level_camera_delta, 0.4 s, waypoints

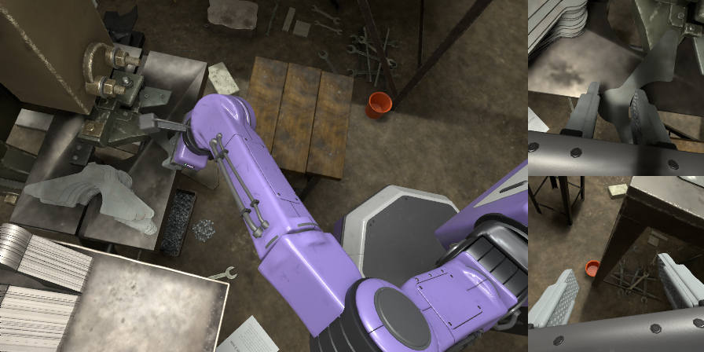R 781 620 763, -70 70 9, -24 -35 91, 94. L -121 644 254, -48 87 10, 19 0 98, 38. Camera 1339, 8 95 31, 100 -8 0

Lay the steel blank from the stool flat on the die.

R500500500 L477507487500500501490
